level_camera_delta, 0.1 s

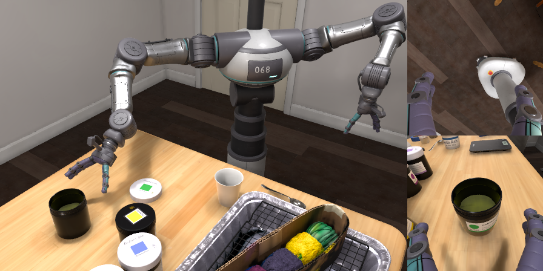R -278 564 684, -43 49 -76, -87 0 49, 83, tips 0 -56 92, 8 55 93, -8 55 93. L 473 578 949, 0 100 0, -98 0 -18, 83, tips 0 50 96, 8 -49 97, -8 -49 97. Camera 660, 0 53 85, 100 0 0

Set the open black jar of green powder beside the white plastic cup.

R485515481500500500500t500502501i500499501m500499501 L500500500
